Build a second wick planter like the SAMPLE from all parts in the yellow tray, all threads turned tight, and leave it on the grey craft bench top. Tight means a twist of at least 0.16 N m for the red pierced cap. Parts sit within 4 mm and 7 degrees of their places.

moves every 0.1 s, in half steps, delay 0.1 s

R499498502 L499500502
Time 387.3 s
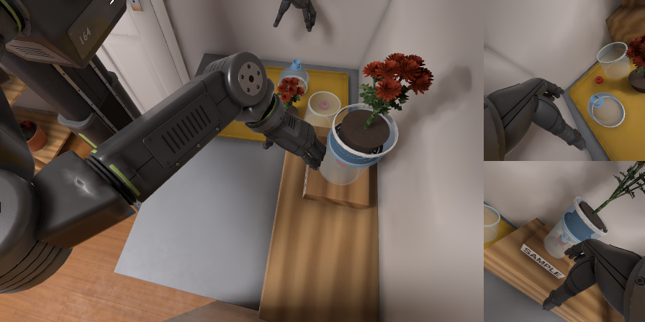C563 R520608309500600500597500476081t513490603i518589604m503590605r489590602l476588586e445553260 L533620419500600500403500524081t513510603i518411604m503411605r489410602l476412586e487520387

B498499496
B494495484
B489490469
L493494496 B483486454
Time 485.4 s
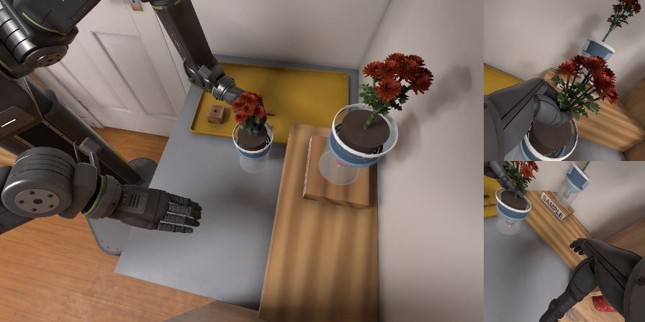C563 R458615282499600503600501491081t513472592i518606593m503607594r490607591l475603573e364574255 L502625332515537409402498483000t512468605i521459605m505457605r492465549l482466545e454539363

Lt500513499i500486498m500488500r500501503l500501503
Lt500510500i501485499r500501504
Lt500504501i499490501m500493501r500501504l501501503
L497498505r500500503l501500503
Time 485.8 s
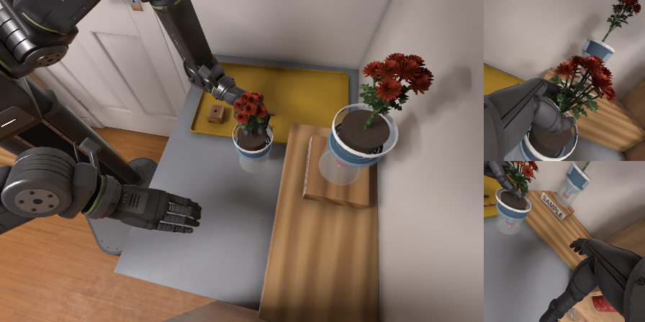C563 R458615282499600503600501491081t513472592i518606593m503607594r490607591l475603573e364574255 L502625332515537409402498483022t512479604i522445604m505445605r492466553l482467547e454539363

L495498520l500500501e500500525
L492498541i499501500l500500501e500500548
L490498565e498500565
L489496584e494500572
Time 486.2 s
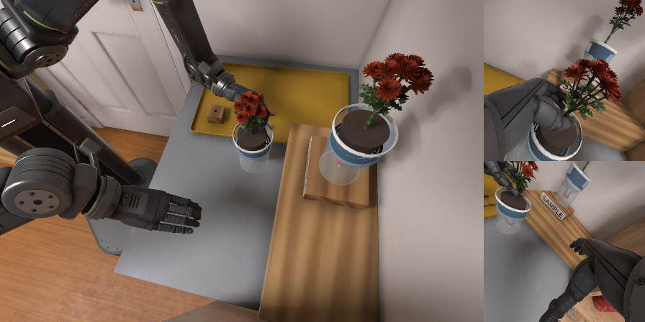C563 R458615282499600503600501491081t513472592i518606593m503607594r490607591l475603573e364574255 L502625337515538409402498483022t512478605i520443605m505443606r492466555l482467549e454539367

L486484599e487494561
L483472603e484488543
L486466590
L488466567
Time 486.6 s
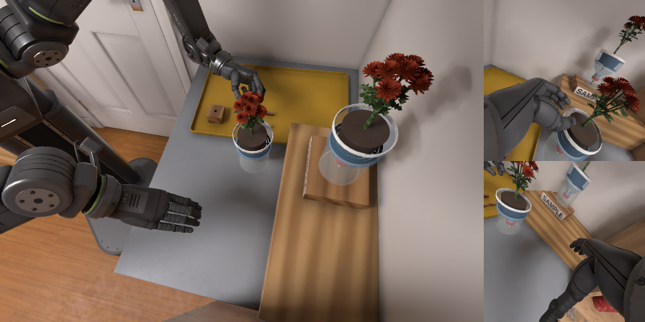C563 R458615282499600503600501491081t513472592i518606593m503607594r490607591l475603573e364574255 L500622354515538409402498483022t512478605i520444605m505443606r492466555l482467550e451538377

L494478539
L496488517
hold
hold
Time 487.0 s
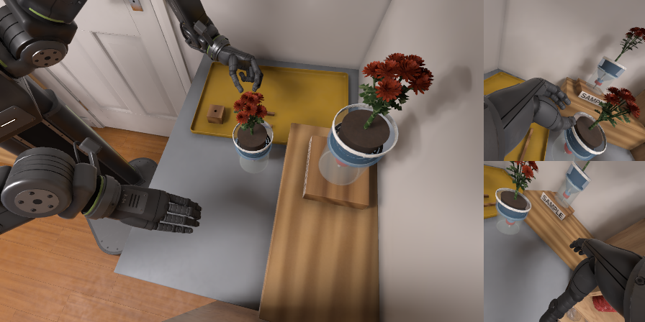C563 R458615282499600503600501491081t513472592i518606593m503607594r490607591l475603573e364574255 L499618361515538409402498483022t512478605i520444605m505443606r492466555l482467550e450536378

hold
hold
hold
hold
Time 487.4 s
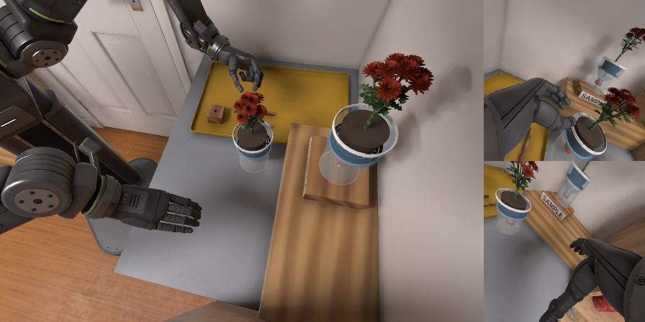C563 R458615282499600503600501491081t513472592i518606593m503607594r490607591l475603573e364574255 L499618361515537409402498483022t512478605i520444605m505443606r492466555l482467550e450536378

hold
hold
hold
hold
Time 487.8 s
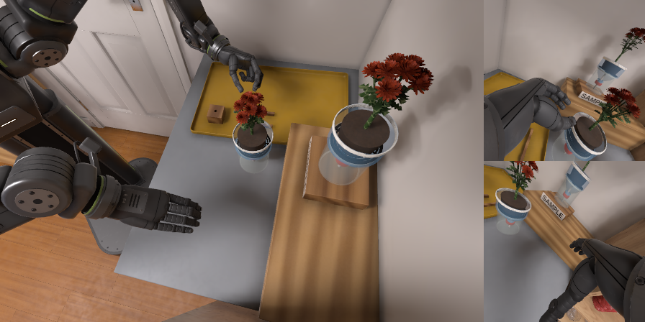C563 R458615282499600503600501491081t513472592i518606593m503607594r490607591l475603573e364574255 L499618361515537409402498483022t512478605i520444605m505443606r492466555l482467550e450536378

done
